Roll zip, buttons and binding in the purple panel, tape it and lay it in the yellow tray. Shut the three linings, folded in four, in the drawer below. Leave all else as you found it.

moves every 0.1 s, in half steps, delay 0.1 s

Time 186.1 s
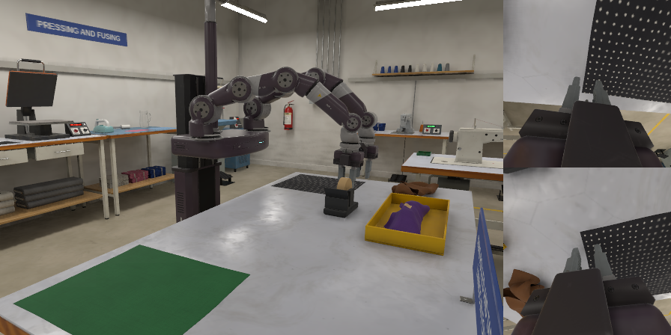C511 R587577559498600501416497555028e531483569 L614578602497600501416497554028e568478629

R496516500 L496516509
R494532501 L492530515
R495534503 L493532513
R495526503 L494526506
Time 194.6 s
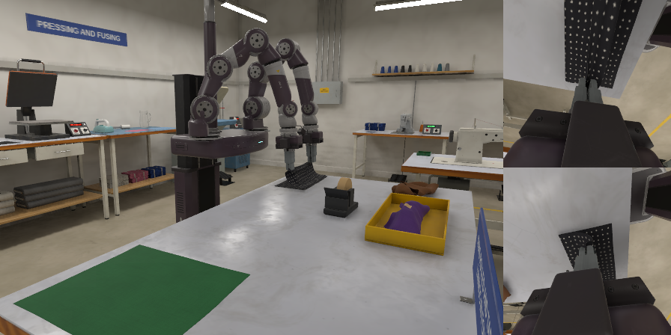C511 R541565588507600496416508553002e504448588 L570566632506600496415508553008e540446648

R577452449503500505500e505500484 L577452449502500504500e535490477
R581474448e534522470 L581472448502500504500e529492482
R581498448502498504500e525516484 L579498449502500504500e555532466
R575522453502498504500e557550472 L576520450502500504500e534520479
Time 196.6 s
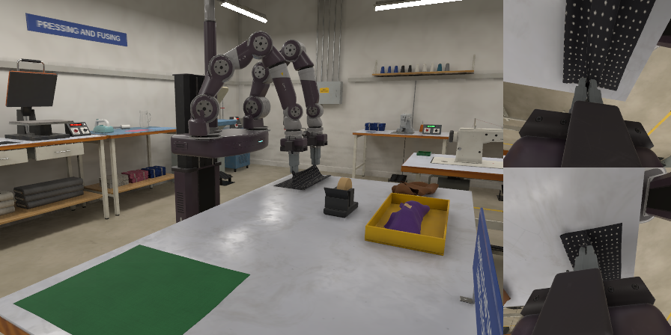C511 R542570587505600496415506553001e508451587 L571571632505600496415506552008e545448645

R467534520 L467532520
R474530514 L475530516
R482520509 L482522509
R491508505
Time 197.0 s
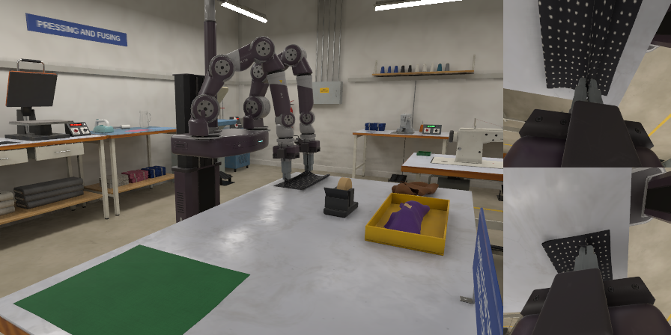C511 R536578591505600496415507553001e509454590 L565579636505600496415507553008e546453645

hold
hold
L498500501
R497498499499500498500
hold
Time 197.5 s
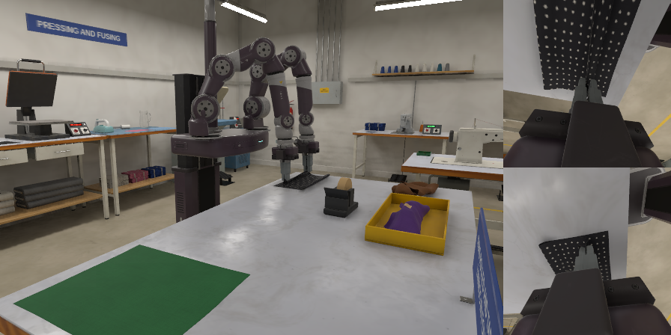C511 R535578591505600497415506553001e510455591 L564579636505600496415507553008e546454646

hold
L497498499
hold
hold
R499500498 L499496498
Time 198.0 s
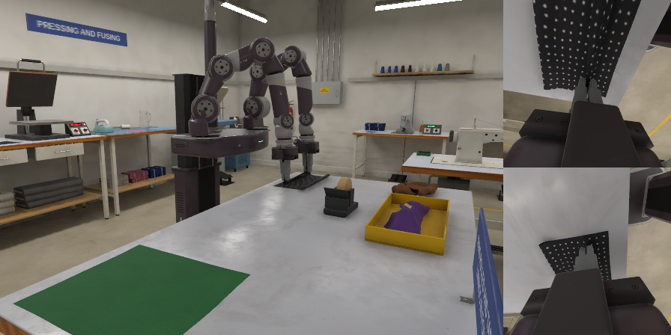C511 R535578591506600496415507553001e509455591 L564579636505600496415507552008e546454646

hold
hold
hold
R485506506502498504500 L484504509503498501500
R474512514504496507500 L473510517505498504500
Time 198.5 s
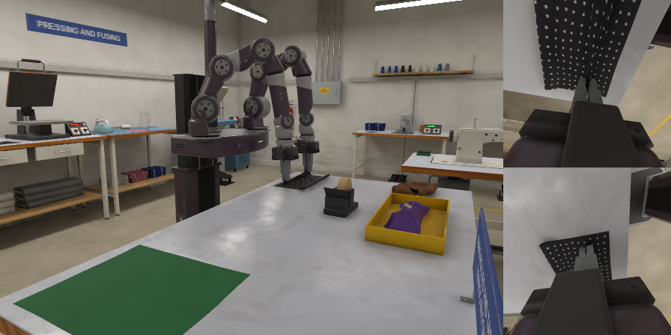C511 R536578591506600496415507553001e509455590 L564579636505600496415507553008e546454646

R474512514 L473512517503498505500
R477510512501498502512 L478510514501498502510
R482502509 L484504509500500500505
R490498503500500500507 L488498504
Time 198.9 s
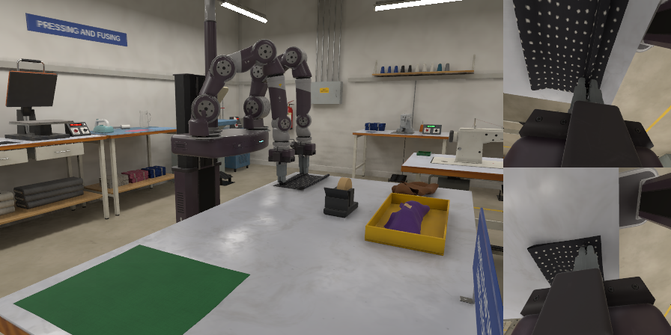C511 R531581594503600498414503551014e511457592 L560582639503600498414504551018e546455646

R497496499 L496496500500500500507
R501496497 L501496497
R496502502 L498502501
R489510506e507506505 L488510507
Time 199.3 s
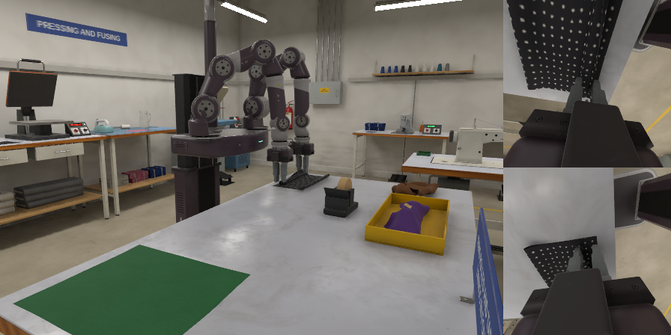C511 R530581594503600498414503551020e510456592 L559581639503600498414504551020e545455646

R481510510e503508510 L479510511
R475508513 L472506515
R474502514 L470502516
R474496511 L474496514
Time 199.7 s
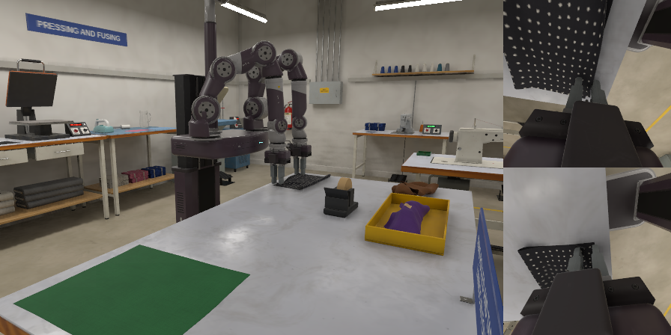C511 R527583596503600498414503551021e510458594 L555583642503600498414504551020e541457648

R486476508 L484476509
R495460503 L492458502
R497470499 L497470499
hold
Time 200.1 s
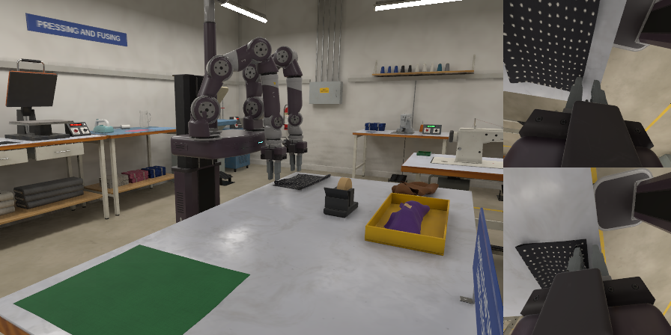C511 R524578598503600498414504551021e506453595 L552579644503600498414504551020e537452650

L498498501
hold
R499496498
R497474495 L501494497500498500500
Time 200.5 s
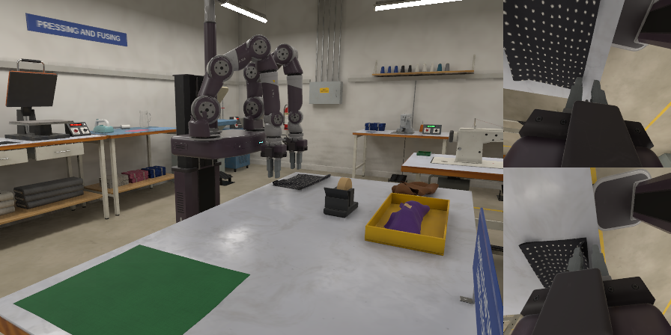C511 R524577598503600498414503551021e505452595 L552578644503600498414504551020e538451650

R493454488 L505488497500494500500
R491450475 L507484496500486500500
R493456461501500502500 L507484496500478500500
R491466446 L509484495500474500500
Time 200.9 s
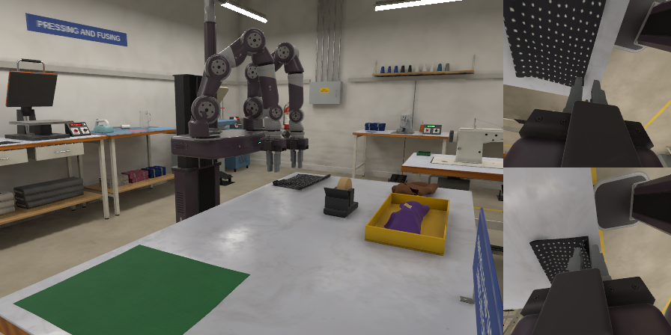C511 R523569595503600498414504551021e500446592 L553575643503600498412503547020e539449650

R491476437501500502500 L510486497501472502500
R490480430 L510486497501472502500
R490484426 L510486497500472500514
R492484425e490496478 L511486494500470500500e519486492
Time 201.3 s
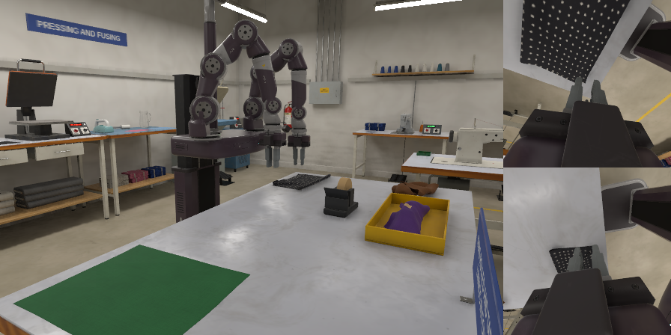C511 R521563582502600499414502551021e494441583 L555572643502600499404502527020e543446648

R492484422499500503500 L513486495500470500500
R494486421501500502500 L515488494500468500500
R496490425 L516492496501468502500
R499490426 L518494495501468502500e504498500
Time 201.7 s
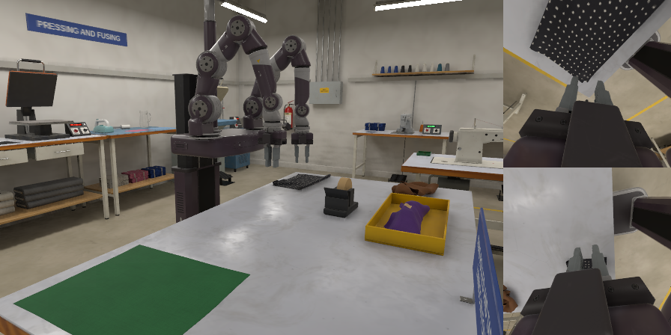C511 R520560565501600500414501551021e491440574 L558570641502600499400502504034e546443647

R502492428498500501500 L518496495501466502500e496502502
R500494432 L518496495500466500500e499502503
R502492436 L520498494500466500500e503504501
R501494438498500501500e500504484 L520502494500466500500e504510500
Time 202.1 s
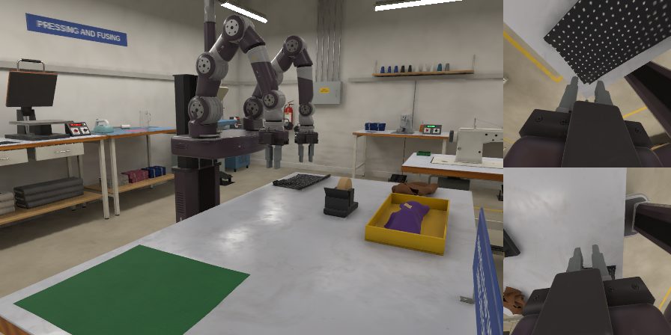C511 R520558550501600500414501551021e489441566 L563569640501600499402501479034e547443647

R500496445e506504469 L518504495498468501500e507510501
R500496466e509500479 L518506495498468501500e511512499
R498498488e504500491 L516508496500468500500
L512510498501470502500
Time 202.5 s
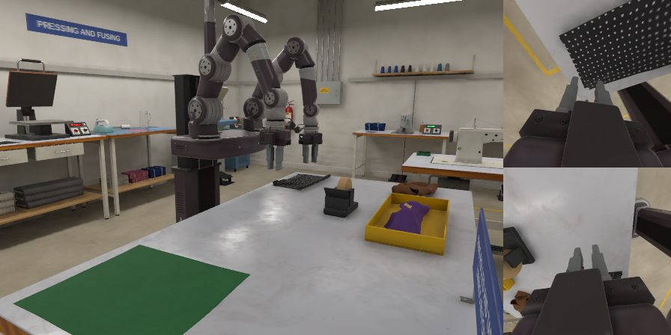C511 R521557539501600500414500551021e490442561 L567570639500600499411500455034e549445647

L512512498500472500500
L508514498500472500500
L507514496500472500500
L505514497498474501500
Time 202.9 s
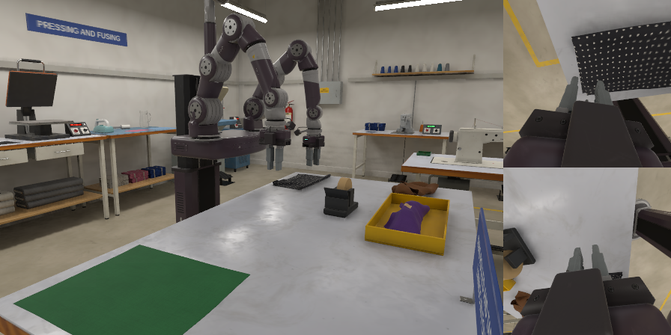C511 R521557538500600500414500551021e490442561 L570573638500600499423499436034e552448646

L504514500498474501500
L504514500500474500500
L504512498500476500500
L502506499500486500500
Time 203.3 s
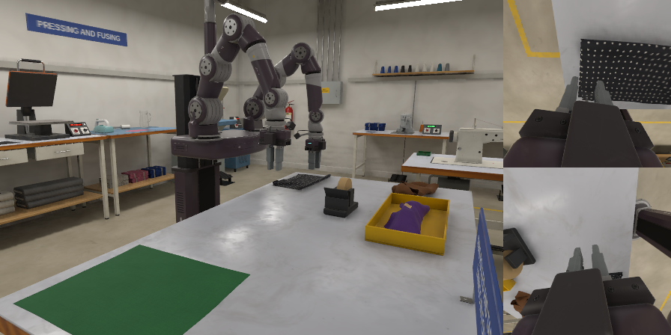C511 R521557538500600500414500551021e490442561 L572577637499600499438499422034e555451645

hold
hold
hold
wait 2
R501498502
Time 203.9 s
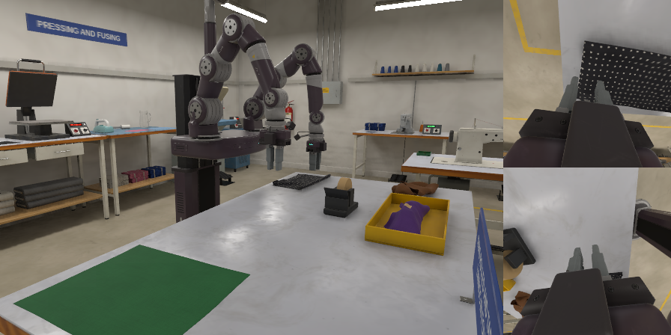C511 R521557538500600500414500551021e490442561 L572577637499600499443498418034e556452645

hold
hold
hold
L499518503
L499538503
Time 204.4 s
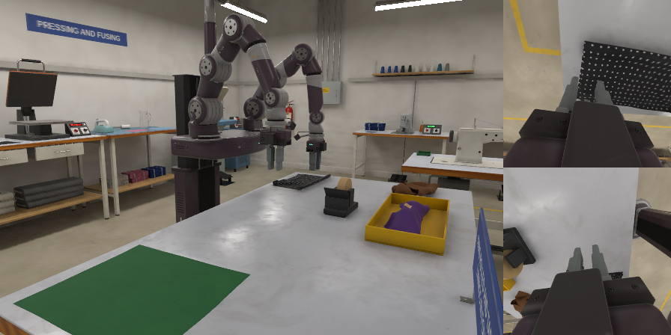C511 R521557538500600500414500551021e490442561 L572577637499600499443499418034e556452645

L499538503
L498528501
L495514496
L498500501
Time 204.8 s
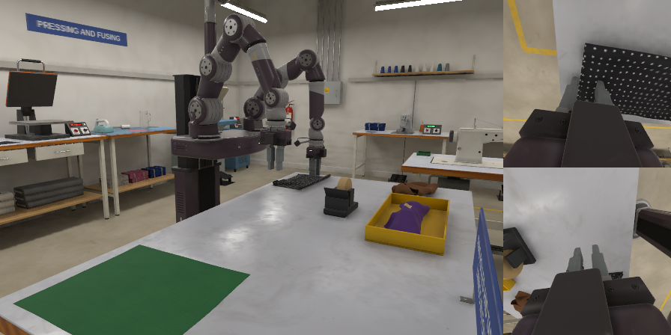C511 R521557538500600500414500551021e490442561 L572585638499600499443498418034e561458643

hold
hold
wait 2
L498502501
L498504501
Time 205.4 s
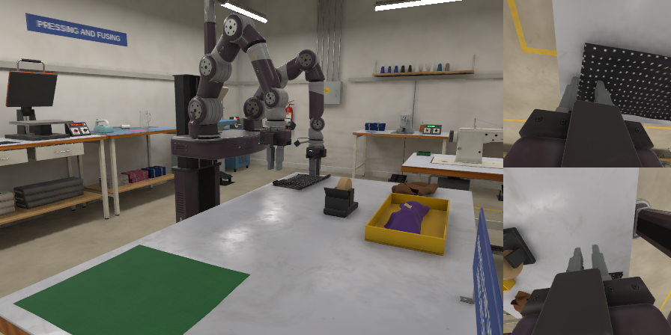C511 R521557538500600500414500551021e490442561 L572585638499600499443498418034e561458643

L495504496
L494504492500500500489
L491504491
L491504491500500500490
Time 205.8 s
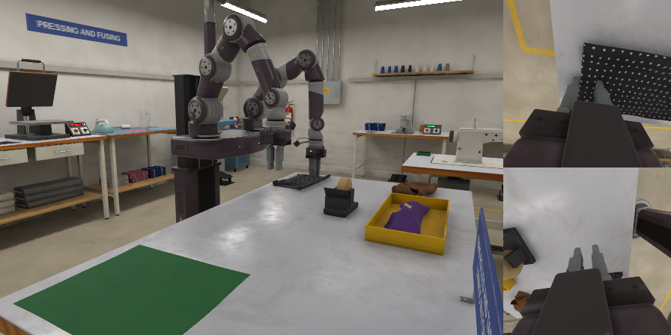C511 R521557538500600500414500551021e490442561 L571585637499600498443498418023e560458643

L490504490501500502490
L491504491500500500494
L493504495500500500494
hold
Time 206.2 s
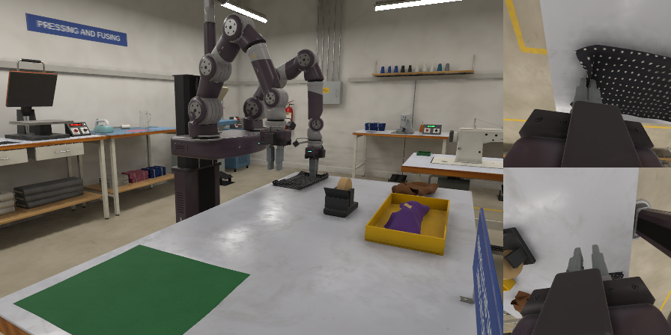C511 R521557538500600500414500551021e490442561 L570585634499600498443498418006e559458641

hold
hold
L496504500500500500490
hold
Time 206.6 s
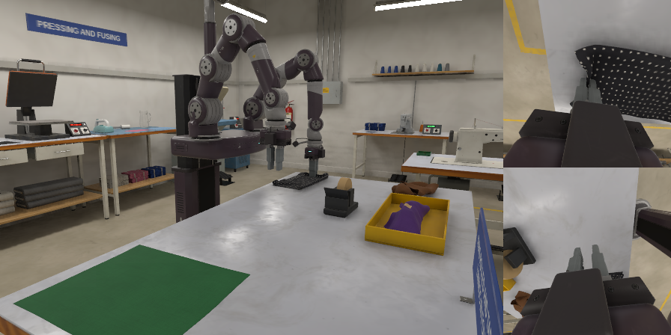C511 R521557538500600500414500551021e490442561 L570585634499600498443498418005e559458641

L498504501
L498504501501500502500
hold
hold
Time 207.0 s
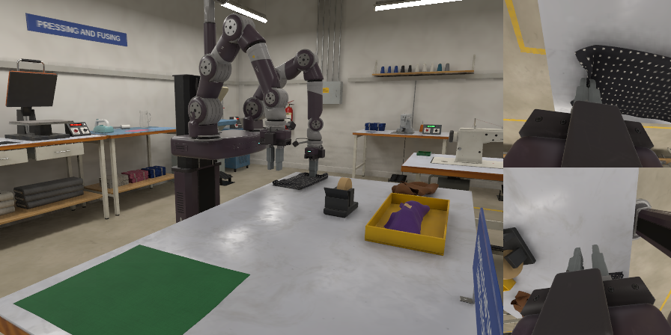C511 R521557538500600500414500551021e490442561 L570585634499600499443498418005e559458641

hold
L494488497
L490470490502500499500
L483458482
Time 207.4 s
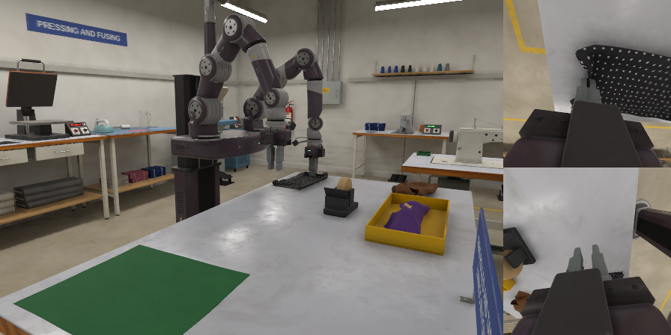C511 R521557538500600500414500551021e490442561 L569583633499600499443498418004e558457640

L479450473504500498500
L472446465505500497500
L466448457505500497500
L463454452505500497500
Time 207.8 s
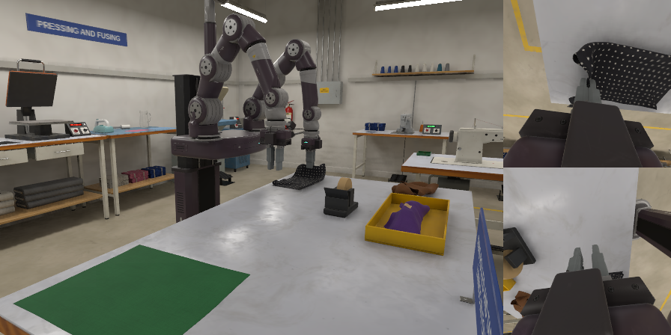C511 R521557538500600500414500551021e490442561 L564572626501600502443502418004e549448637

L463460447505500497500
L462470446505500497500
L459480445505500497500
L459492445504500498500
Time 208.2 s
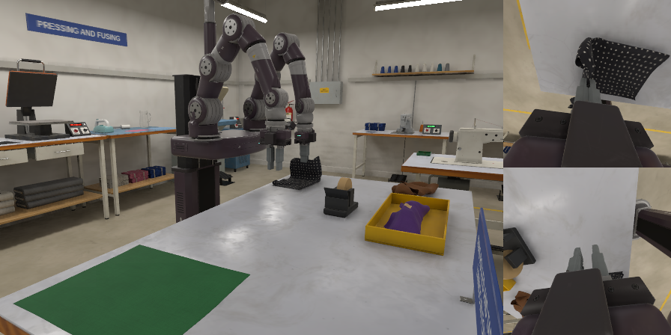C511 R521557538500600500414500551021e490442561 L556564615504600506443508418004e536443633

L462504446504500498500
L463514447505500497500
L464522449505500497500
L466530453504500498500
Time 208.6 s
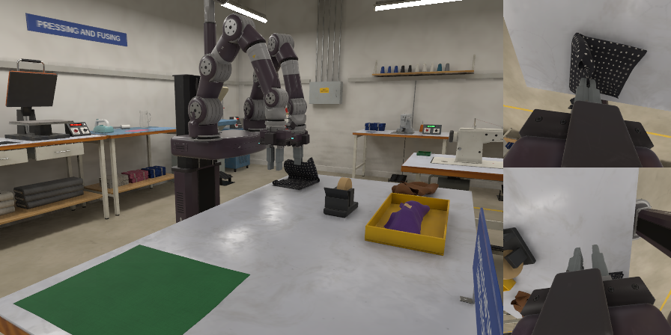C511 R521557538500600500414500551021e490442561 L548566603507599511444513418004e530445625

L468534458504500498500
L472536465504500498500
L478534471
L487520484
